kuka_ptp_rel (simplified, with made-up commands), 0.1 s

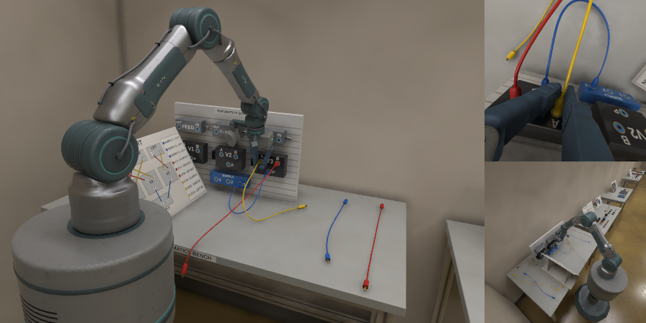R joints 10 43 92 7 31 -18, 684 -96 150, 24 2 -97, -6 100 0, 9. Torso joints 235. Base. Camera -508 -625 593, 85 43 -31, 46 -89 3

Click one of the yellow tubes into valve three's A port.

PTP_REL {A1 0.02, A2 -0.13, A3 0.22, A4 0.04, A5 -0.11, A6 -0.06}
GRIP(0.4)
